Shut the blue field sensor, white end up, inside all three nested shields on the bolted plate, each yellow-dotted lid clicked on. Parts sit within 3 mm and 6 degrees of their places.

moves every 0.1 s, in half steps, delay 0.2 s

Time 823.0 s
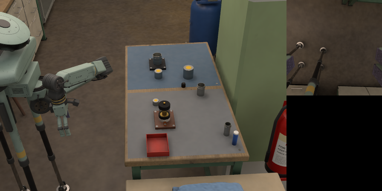C537 R405777558507600497509497400120e441747634

hold
B504500500
B515499500
B529498500
B543497500
B554496500
B562495501
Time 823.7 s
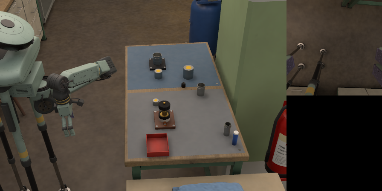C537 R415777557507600497509497400120e451747633

B563495501
B561496500
B553497500
B544497500
B530498500
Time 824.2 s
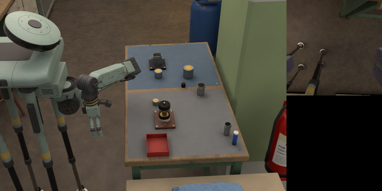C537 R447777555507600497510497401120e483747631

B517499500
hold
hold
hold
hold
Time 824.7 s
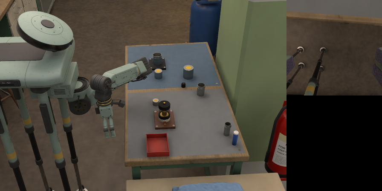C537 R455777554507600498510497401120e491747630

hold
hold
R502498502500500500460
R517488513500500498460e487488525
R534478528502500496460e477478549
R557470545502498494460e472484566
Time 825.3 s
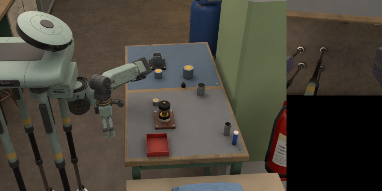C537 R456776555508600498510497401117e490746632

R576468560501498490460e463486582
R586468567503498488460e451482589
R588466571505498486467e447480583
R588468569505496484500e444480573
R590468569503496482500e446484567
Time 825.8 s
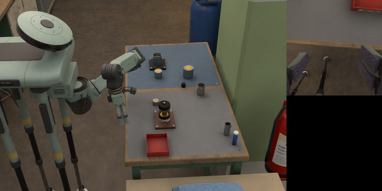C537 R475768570516599499511498401074e480742652

R590468569505496482500e445484559
R590470569505498482500e447486551
R592470571505498482500e456496545
R590472569505496480500e474510536
R590476569505496480500e478512529
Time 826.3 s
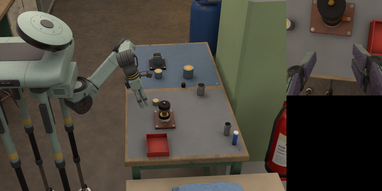C537 R498760588530595503513499401060e467739667

R592478571505496482500e462496530
R590480569503498484500e462492528
R590480569503498484500e477504523
R592486571503498484500
R594490573503498486500
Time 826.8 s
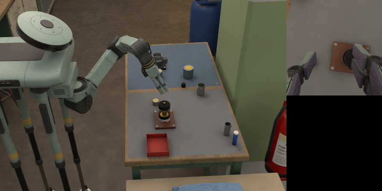C537 R522754606544590507516500401060e460740674

R594494571503498488500
R594500569
R592510567
R592518569
R588530567
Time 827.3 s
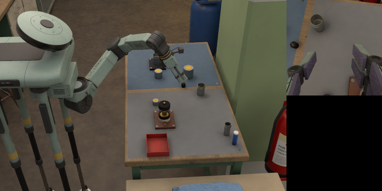C537 R546754625550586509517500402060e461744676

R582540561
R567546548
R546542531
R525526515
hold
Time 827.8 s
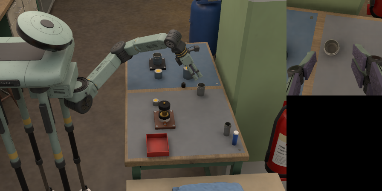C537 R564763639550586509517500402060e465751676

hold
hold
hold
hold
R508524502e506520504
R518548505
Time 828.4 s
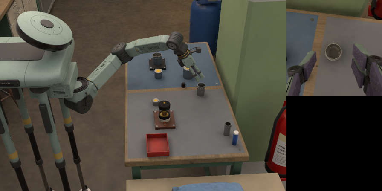C537 R565764640551586509517500402060e465752677

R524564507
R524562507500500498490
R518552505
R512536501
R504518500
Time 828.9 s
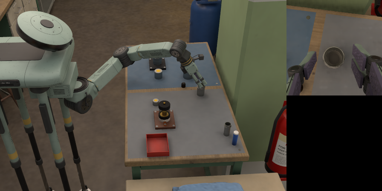C537 R570778641551586509517500402054e467760678

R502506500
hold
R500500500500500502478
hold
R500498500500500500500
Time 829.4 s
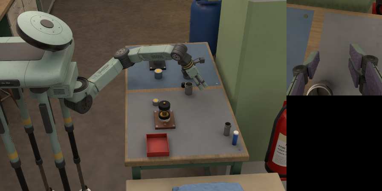C537 R571781641551586509517500402049e467761678

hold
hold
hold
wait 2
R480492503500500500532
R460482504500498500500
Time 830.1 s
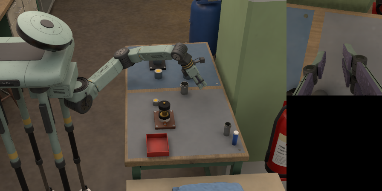C537 R571780641551586509517500402028e467761678

R438468510500496500500
R426462508498494502500
R422462510498494504500
R424464508500494504500
R440480507500496502500
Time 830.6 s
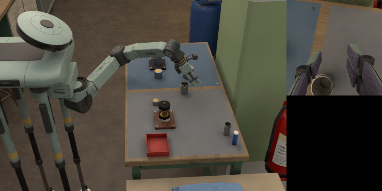C537 R558774643550586510521500402051e458757684

R456498504
R476506503498498502500
hold
hold
hold
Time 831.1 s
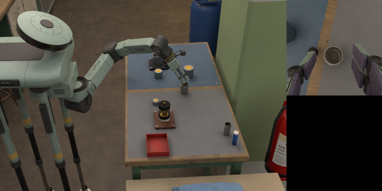C537 R546770644549586511523499403060e451756688

R510524503
R516548505500500500490
R516552505e508534506
R512536503
R506518502
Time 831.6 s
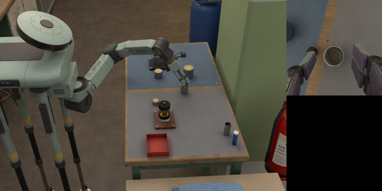C537 R548777645549586511523500403057e453760689

R502508500
hold
R500500500500500500478
hold
hold
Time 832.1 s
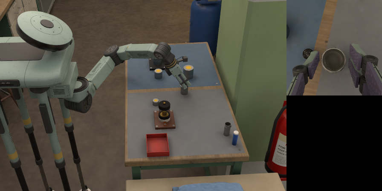C537 R549780645549586511523500403050e453762689

hold
hold
hold
hold
hold
hold
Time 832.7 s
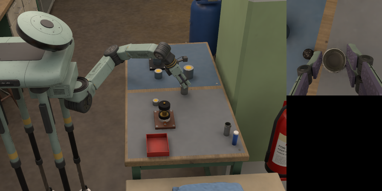C537 R549780645549586511523499403040e453762689

hold
R496488502
R488474507500498500500
R469464524500494500500
R450462541500490500500
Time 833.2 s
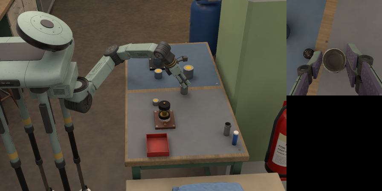C537 R548778646549587511524499403040e452761689

R435464560500486500500
R432466570500482500500
R432466580500478500500
R435466584502476502500e419464515
R441466587502474502500e420460509
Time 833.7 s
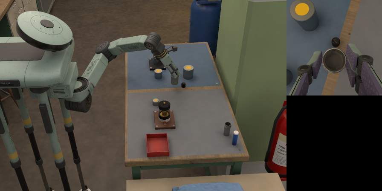C537 R533769661547586518536499407040e438758695

R445466591500474500500e430472506
R451468593500474500500
R455470597500474500500
R462472598500474500500
R466474602500476500500
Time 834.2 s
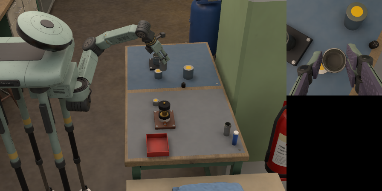C537 R519761685541587528556500417040e421752696

R472480600502480500500
R476486600502482500500
R481496583502486500500
R485502559502492500500
R492504531
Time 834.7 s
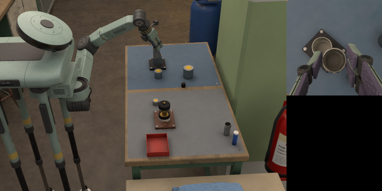C537 R512757710536587535570500429040e414751697

hold
hold
hold
R500498500
R502498502
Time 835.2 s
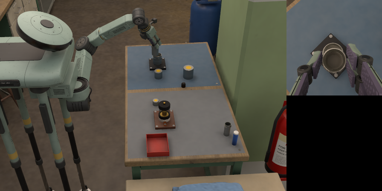C537 R511758714535586536571500430040e413752697

R511498513
R517500523
R515510523
R509520514
R504534506
R502544502
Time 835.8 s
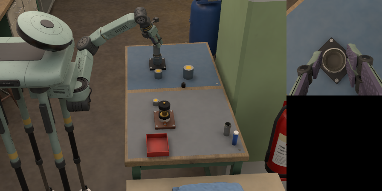C537 R514760718535587536571500430040e415753697

R500552500
R498552500
R498544500e492532508
R500530498
R500514498498500500500
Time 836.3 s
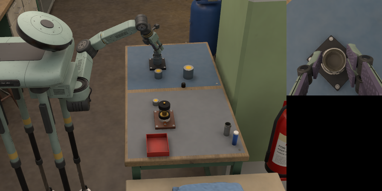C537 R515772719535586536571500430040e412760700

hold
hold
R500502500500500500510
R500502500500500500507
hold
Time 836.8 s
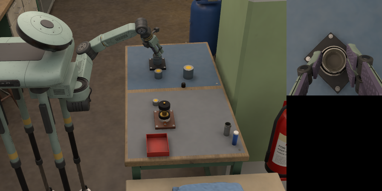C537 R515775719535587535571500430040e412761700

hold
R500498500500500500505
R500486500
R502472496
R513470475500504500500
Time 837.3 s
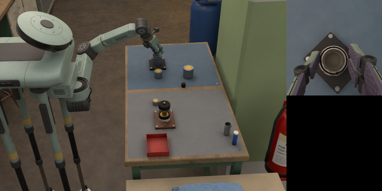C537 R515775719535587535571500430050e412761700

R525476450500508500500
R538486424500512500500
R547490405500518500500
R550494397500522500500
R550496395500524500500
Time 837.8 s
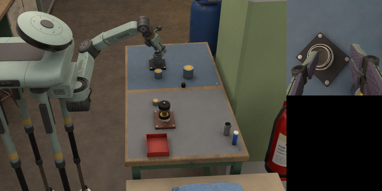C537 R520769707538586533566500425052e419757698

R550498395500524498500
R552498391500526498500
R552500393500528500500
R552500397500530500500
R552500393498532498500
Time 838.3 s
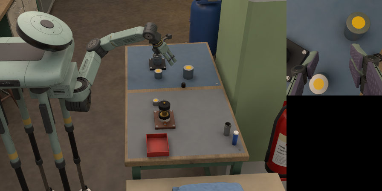C537 R533768679544586525549500413052e433754695

R550500395498532498500e565506478
R550498395500534498500
R552500397500534498500
R552500393500534500500
R550500395500532500500
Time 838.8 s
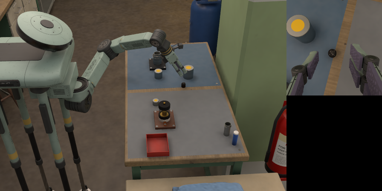C537 R547768652550586511521500402052e449754688

R550498395500534498500
R550498393500534498500
R550500393498534498500
R550500395498532498500
R552498393500532498500
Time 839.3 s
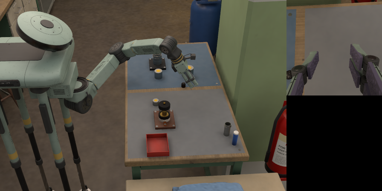C537 R560768624551586496492500400052e466753676

R550498395500530498500
R550498393500528498500
R550500397500526498500
R552500393500526498500
R550500397500524496500
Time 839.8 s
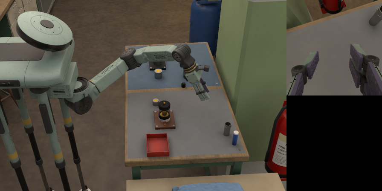C537 R574767593548586480463500407052e482753657

R548500397500522496500
R548502401500518498500
R541506414500514498500
R531510438500510498500
R516508471
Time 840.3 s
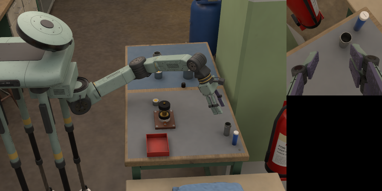C537 R586768569544586472447500415052e493753633

hold
hold
hold
R500500500
hold
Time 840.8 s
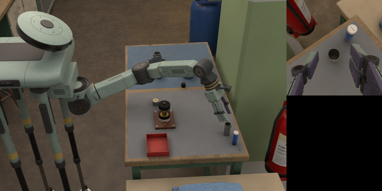C537 R588770564544585471445500417052e494753629

R506512498
R514536493
R518550491500500500485
R514546491
R506528494
R502512498
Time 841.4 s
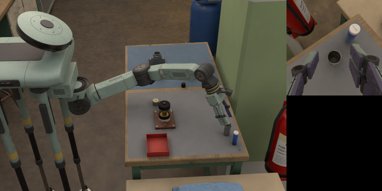C537 R591777562544585471445500417048e495758628

hold
R500500500
R500500500500500500478
hold
R500500500
hold
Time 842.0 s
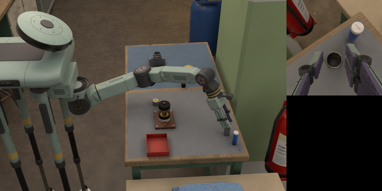C537 R591779562544585471445500417037e495758628

hold
hold
hold
hold
hold
hold
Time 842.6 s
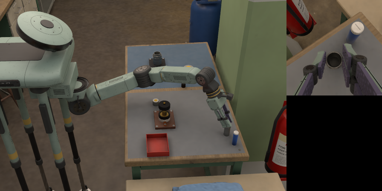C537 R591779562544585471445500417027e495758628

hold
hold
R498488504
R495476512500498500500
R480470535498494500500e490494537
R465476562498490500500e482498569
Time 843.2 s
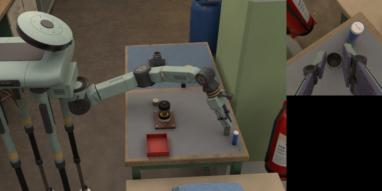C537 R591777563544585471445500416027e495757629

R455480589500484500500e469496594
R450482599500482500500e463494596
R446482601500478500500
R446484605500476502500
R446482603500474502500
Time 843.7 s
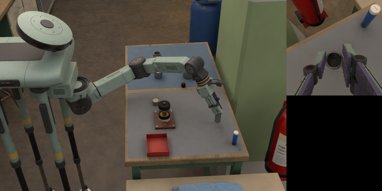C537 R580772584549584477457500410027e487756651

R446482603500474502500
R444482605500472502500
R444484605500470502500
R446484601500468502500
R446484603500466500500
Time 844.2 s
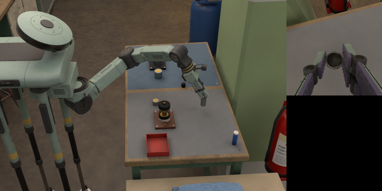C537 R566768610552585489480500402027e472753671

R446482605500468500500
R446484603500468502500e438494544
R446482603500466502500e440492537
R444484605500466502500e436496538
R444482605500466500500
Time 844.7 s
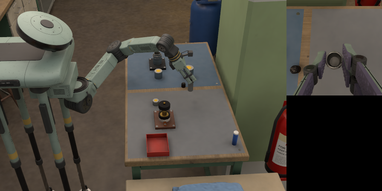C537 R552764637553585505509500400027e455751684

R444484605500466500500
R446484601500466502500
R444484603500468502500
R446484601502470500500
R444484605502470500500
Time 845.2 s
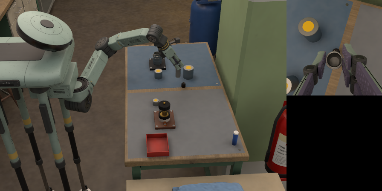C537 R538759664549585519538499407027e439750691

R446486603500470500500
R446486603500472500500
R446488603500474500500
R444488603500476500500
R446490601500480500500
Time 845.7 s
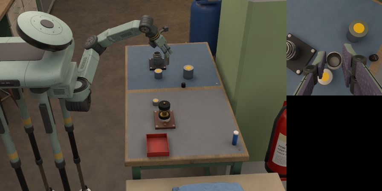C537 R524756691543585531560499420027e423749695

R445490597502482502500e458508506
R455494583502486502500
R467496560500490500500
R484498531500494500500
hold
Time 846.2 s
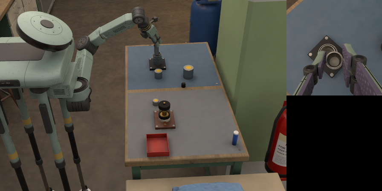C537 R512754713538585537570500429027e413751697

R500500500
hold
R502500502
R511500511
R519502521
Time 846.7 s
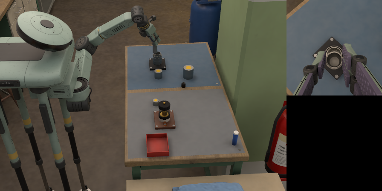C537 R511754715537585538571500430027e413751697

R519512519
R511524509
R504538502
R500548500
R500554500
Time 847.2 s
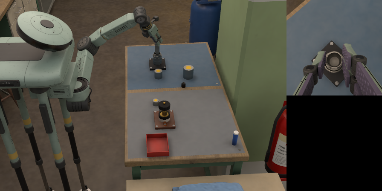C537 R514759718537585538571500430027e414753697

R500556500
R498546500
R500530500
R500514500
hold
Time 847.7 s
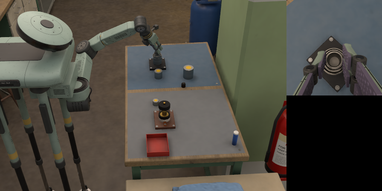C537 R514771718537585538571500430027e411760700

hold
hold
R500502500500500500510
R500502500500500500507
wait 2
R500496500500500500508
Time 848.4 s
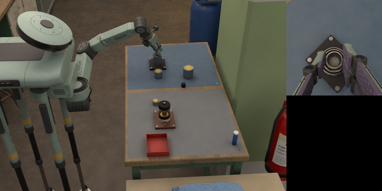C537 R514772718537585538571500430033e411760700

R500484500
R502472496
R511472477500502500500
R521480455500504500500
R534486426500508500500
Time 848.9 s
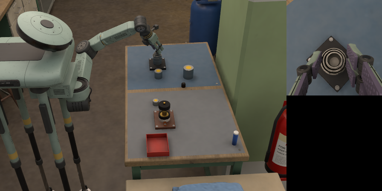C537 R515768718537585538571500430042e413758699

R541490410500510500500
R546494399502512498500
R548498397502512498500
R550498395500514500500e557492489
R548498397498516500500
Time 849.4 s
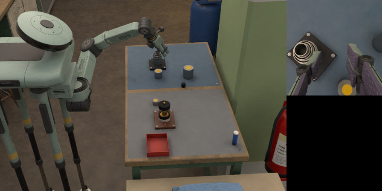C537 R524765697541584535565500424042e423753697

R548500397498518498500
R546500397500516498500
R548500397500518498500
R550500395500518498500
R548502399500518500500
